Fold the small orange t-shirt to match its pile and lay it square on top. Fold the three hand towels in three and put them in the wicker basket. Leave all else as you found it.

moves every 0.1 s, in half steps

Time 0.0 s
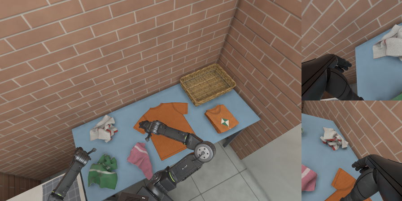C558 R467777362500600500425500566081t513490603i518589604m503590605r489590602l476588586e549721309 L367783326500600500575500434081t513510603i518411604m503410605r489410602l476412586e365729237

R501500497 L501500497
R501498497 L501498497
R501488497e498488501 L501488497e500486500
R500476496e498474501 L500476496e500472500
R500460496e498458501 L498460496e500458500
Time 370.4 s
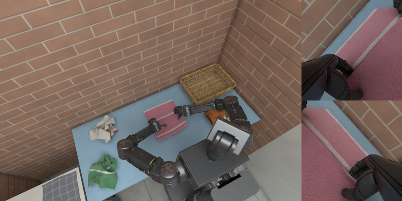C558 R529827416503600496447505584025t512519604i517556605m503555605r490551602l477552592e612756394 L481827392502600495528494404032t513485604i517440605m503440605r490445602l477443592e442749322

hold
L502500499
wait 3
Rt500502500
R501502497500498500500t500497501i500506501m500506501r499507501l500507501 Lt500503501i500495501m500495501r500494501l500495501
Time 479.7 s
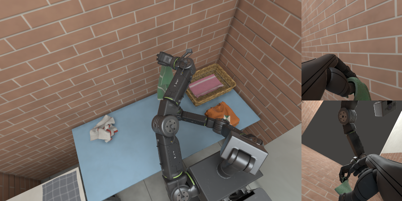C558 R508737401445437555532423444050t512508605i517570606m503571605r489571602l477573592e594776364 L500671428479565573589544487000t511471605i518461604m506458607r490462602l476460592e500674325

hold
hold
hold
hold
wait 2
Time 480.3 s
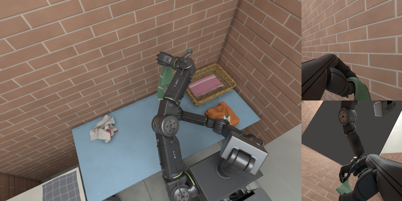C558 R508737401445437555532423444050t512508605i517570606m503571605r489571602l477573592e594776364 L500671428479565573589544487000t511471605i518461604m506458607r490462602l476460592e500674325

hold
hold
hold
hold
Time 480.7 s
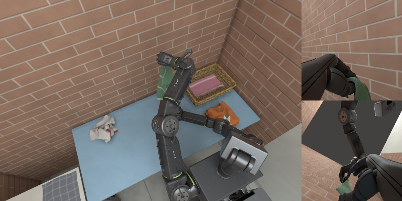C558 R508737401445437555532423444050t512508605i517570606m503571605r489571602l477573592e594776364 L500671428479565573589544487000t511471605i518461604m506458607r490462602l476460592e500674325

hold
hold
hold
hold
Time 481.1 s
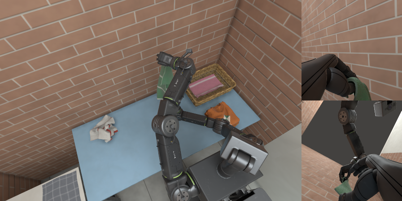C558 R508737401445437555532423444050t512508605i517570606m503571605r489571602l477573592e594776364 L500671428479565573589544487000t511471605i518461604m506458607r490462602l476460592e500674325

hold
hold
hold
hold
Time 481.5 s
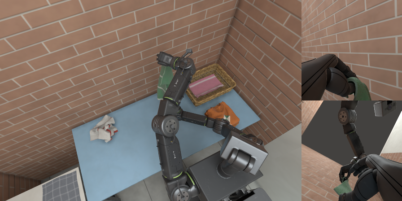C558 R508737401445437555532423444050t512508605i517570606m503571605r489571602l477573592e594776364 L500671428479565573589544487000t511471605i518461604m506458607r490462602l476460592e500674325

hold
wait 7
R499500498
R495496504
R492492515
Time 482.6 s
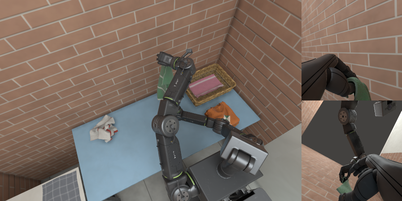C558 R508737402445437555532423444050t512508605i517570606m503571605r489571602l477573592e594775364 L500671428479565573589544487000t511471605i518461604m506458607r490462602l476460592e500674325

R484484527
R479476536
R478468539
R482464537
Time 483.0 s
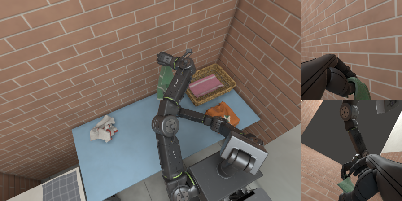C558 R505733407445437555532424444050t512508605i517570606m503571605r489571602l477573592e589771366 L500671428479565573589544487000t511471605i518461604m506458607r490462602l476460592e500674325

R485460534
R488454530
R490450525
R494448520
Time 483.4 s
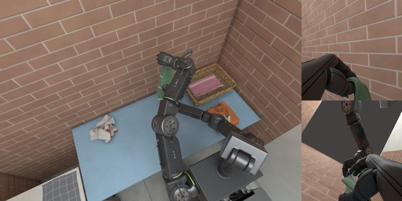C558 R502726413445437555532424444050t512508605i517570606m503571605r489571602l477573592e585766369 L500671428479565573589544487000t511471605i518461604m506458607r490462602l476460592e500674325

R496450515
R499454512
R499462507
R501470502
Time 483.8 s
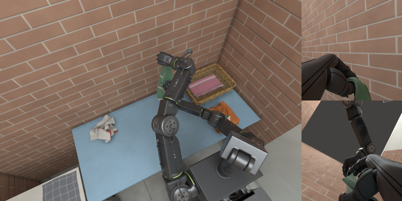C558 R502718416445437555532423444050t512508605i517570606m503571605r489571602l477573592e585763371 L500671428479565573589544487000t511471605i518461604m506458607r490462602l476460592e500674325

R500482500
R501492497
hold
hold
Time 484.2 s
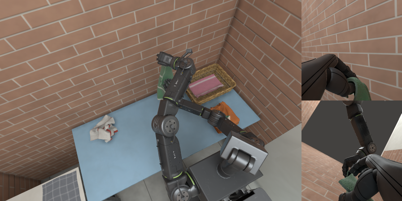C558 R502715416445437555532423444050t512508605i517570606m503571605r489571602l477573592e585762372 L500671428479565573589544487000t511471605i518461604m506458607r490462602l476460592e500674325

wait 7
R501500497t500503500i500498500m500497500r500497500l500498500
Rt500505500i500496500m500495500r500495500l500495500
Rm500495500r500495500
Rt500504500i500495500m500495500r500495500l499496500
Rt500504500i500495500m500495500r500495500l499496500
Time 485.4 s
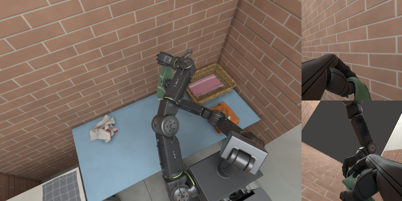C558 R502715416445437555532423444039t513513605i517565606m504565605r489565602l477567592e585762372 L500671428479565573589544487000t511471605i518461604m506458607r490462602l476460592e500674325

Rt500504500i500495500m500495500r500495500l500496500
Rt500504500i500494500m500495500r500495500l500495500
Rt500504500i500494500m500495500r500495500l500495500
Rt500505500i501494500m500495500r500495500l500495500
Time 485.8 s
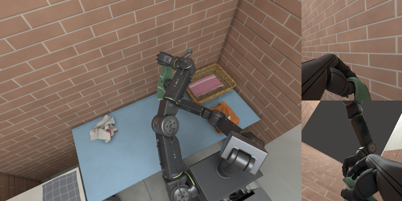C558 R502715416445437555532423444028t513518605i517558606m504558605r489559602l477561592e585762372 L500671428479565573589544487000t511471605i518461604m506458607r490462602l476460592e500674325

Rt500505500i501494500m500495500r500495500l500495500
Rt500506500i500494500m500495500r500495500l500495500
Rt500506500i500494500m500495500r500495500l500495500
Rt500505500i500494500m500495500r500495500l500495500
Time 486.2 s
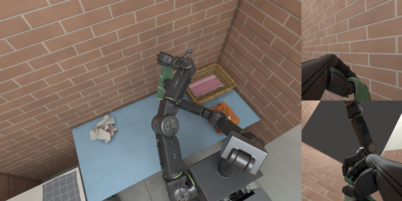C558 R502715416445437555532423444015t513525605i518551606m504552605r489553602l477555592e585762372 L500671428479565573589544487000t511471605i518461604m506458607r490462602l476460592e500674325

Rt500506500i500494500m500495500r500495500l500494500
Rt500506500i500493500m500495500r500495500l500494500
Rt500506500i500493500m500494500r500495500l500494500
Rt500506500i500493499m500494500r500495500l500494500
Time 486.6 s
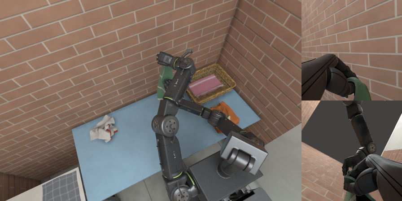C558 R502715416445437555532423444003t513530605i518545606m504546606r489547602l476548592e585762372 L500671428479565573589544487000t511471605i518461604m506458607r490462602l476460592e500674325

Rt500506500i500493498m500494500r500495500l500494500
Rt500508499m500494499r500495500l500494500
Ri499496499r500494500l501495500
Rt501516495i498491497m500496498r500495500
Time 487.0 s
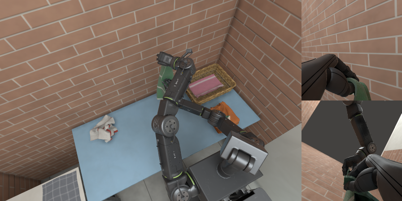C558 R502715416445437555532423444000t512531606i518543606m503542606r489541603l477541592e585762372 L500671428479565573589544487000t511471605i518461604m506458607r490462602l476460592e500674325

Rt503526489i498486494m501493496
Rt504533484i497482491m501491495
hold
R501500497
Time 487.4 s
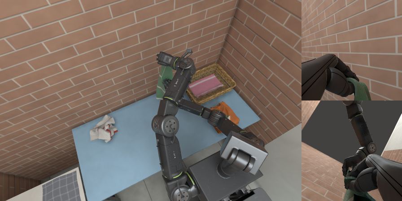C558 R502715416445437555532423444000t511533605i519541605m504543606r489538602l477540592e585762372 L500671428479565573589544487000t511471605i518461604m506458607r490462602l476460592e500674325

hold
R504500498i497484492
hold
hold
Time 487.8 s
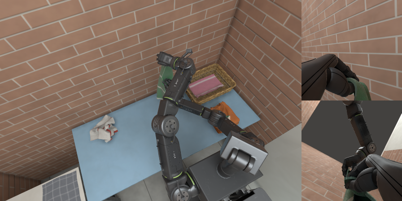C558 R502715417445437555532423444000t511534605i518541605m504543606r489538602l477540592e586762372 L500671428479565573589544487000t511471605i518461604m506458607r490462602l476460592e500674325

hold
R501502497
hold
hold
hold
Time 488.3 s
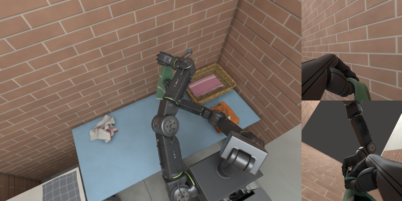C558 R502715417445437555532423444000t511534605i518541605m504543606r489538602l477540592e586762372 L500671428479565573589544487000t511471605i518461604m506458607r490462602l476460592e500674325

R501500497
hold
hold
hold
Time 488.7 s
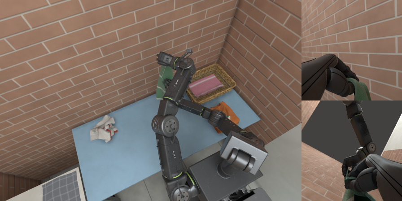C558 R502715417445437555532423444000t511534605i518541605m504543606r489538602l477540592e586762372 L500671428479565573589544487000t511471605i518461604m506458607r490462602l476460592e500674325

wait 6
R510500498496498495500 L491504491498504505500
R520498500489498492500e532516498 L485508487496508511500e468502493
R534496502481498489500 L474512481493512519500e445502486
R541494503474498486500 L465516477490516525500
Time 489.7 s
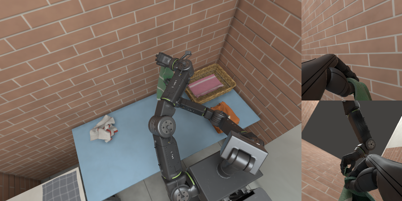C558 R505715417442442558529419449000t511534605i518541605m504543606r489538602l477540592e591764372 L498672427478565573586548483000t511471605i518461604m506458607r490462602l476460592e495674323

R546492505471496485500 L461520474489520527500
R547490507470496483500 L461522474487520528500
R545488506470496483500 L464522475487522528500
R541486507470496483500 L465522477488520530500
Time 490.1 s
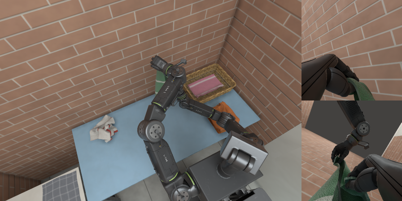C558 R512714419436460566522409465000t511534605i518542605m504543606r489538602l477540592e603769370 L491675423475566571574560470000t511471605i518461604m506458607r490462602l476460592e483673318

R536486505470496483500 L467524478488520530500
R529484506470496483500 L467524478489520527500
R525484506471494480500 L472524478490520525500
R522484505472492478500 L473524480493520523500
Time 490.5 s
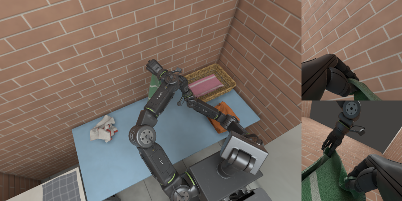C558 R517712421432479570512402483000t511534605i518542605m504543606r489538602l477540592e608773367 L486679420472566570558569458000t511471605i518461604m506458607r490462602l476460592e474673312

R520480504476490476500 L475524481496520520500e461504468
R516476501479488474500 L475526481499520516500
R513472505481486474500 L477526480501520515500
R511474510477486471500 L480526481502518514500
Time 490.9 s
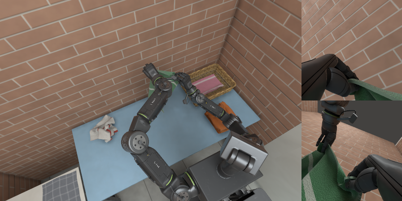C558 R520708422425499567499400497000t511534605i518542605m504543606r489538602l477540592e614769370 L481683417473564572545574451000t512471605i518461604m506458607r490462602l476460592e467675307

R510476517475488470500 L480526481501518513500
R509474520475490470500 L480526481501518513500
R508472521477490469500 L480528481500518513500
R506468522477488469500 L482528480501520515500
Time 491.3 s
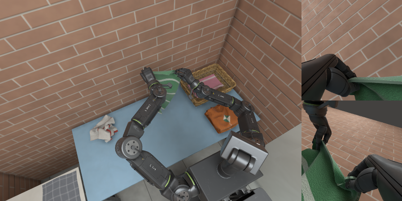C558 R521704425422520560481402509000t511535605i518542605m504543606r489538602l477540592e627747380 L478687415476561575533578447000t512471605i518461604m506458607r490462602l476460592e460678302

R504466522475488470500 L484528481502520514500
R503464525476488472500 L487528482501520513500
R501464526476490473500 L488528484501518513500e475518479
R499464522479492474500 L491526485501516511500
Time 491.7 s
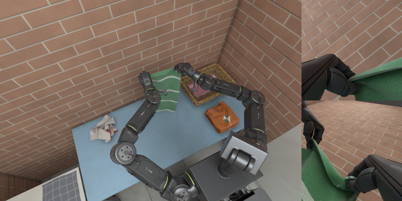C558 R520699429423541549464409520000t511535605i518542605m504543606r489538602l477540592e632724383 L476692412480559578520581445000t512471605i518461604m506458607r490462602l476460592e454682297

R500470518484494479500 L493522486502512508500
R502476514488496484500 L495516489501510506500
R502484510 L498510492
R503492505496500495500
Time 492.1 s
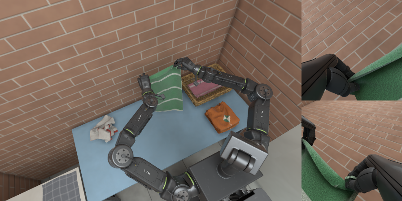C558 R520695431426552543455415525000t511535605i518542605m504543606r489539603l477540592e632708381 L475695411482557580513582444000t512471605i518461605m506458607r490462602l476460592e451684295

R504498503
hold
R503502501499502498500
hold
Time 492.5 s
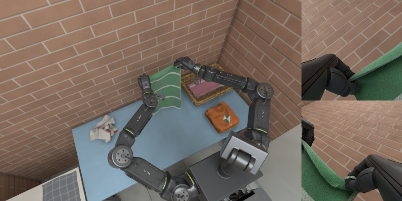C558 R520695432426553542454415526000t511535605i518542605m504543606r489539603l477540592e632706381 L475695411482558580513582444000t512471605i518461605m506458607r490462602l476460592e451684295

hold
hold
hold
hold
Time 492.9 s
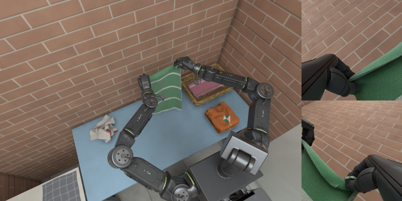C558 R520695432427553542454415526000t511535605i518542605m504543606r489539603l477540592e632706381 L475695411482558580513582444000t512471605i518461605m506458607r490462602l476460592e451684295

hold
L498500496
hold
hold
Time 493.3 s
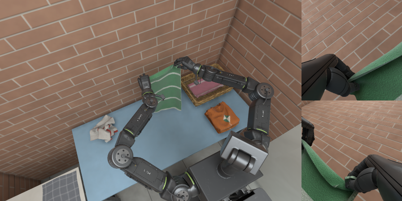C558 R520695432427553542454415526000t511535605i518542605m504543606r489539603l477540592e632706381 L475695411482558580513582444000t512471605i518461605m506458607r490462602l476460592e451685295

hold
hold
hold
hold
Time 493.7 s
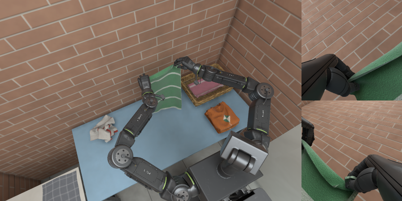C558 R520695432427553542454415526000t511535605i518542605m504543606r489539603l477540592e632706381 L475695411482558580513582444000t512471605i518461605m506458607r490462602l476460592e451685295

hold
hold
hold
hold
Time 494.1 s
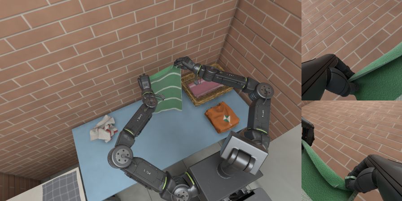C558 R520695432427553542454415526000t511535605i518542605m504543606r489539603l477540592e632706381 L475695411482558580513582444000t512471605i518461605m506458607r490462602l476460592e451685295

hold
hold
hold
hold
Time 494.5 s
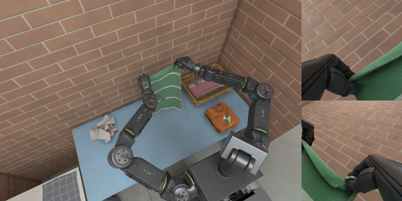C558 R520695432427553542454415526000t511535605i518542605m504543606r489539603l477540592e632706381 L475695411482558580513582444000t512471605i518461605m506458607r490462602l476460592e451685295

hold
hold
hold
hold
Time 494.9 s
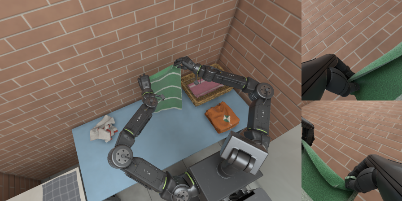C558 R520695432427553542454415526000t511535605i518542605m504543606r489539603l477540592e632706381 L475695411482558580513582444000t512471605i518461605m506458607r490462602l476460592e451685295

hold
hold
hold
hold
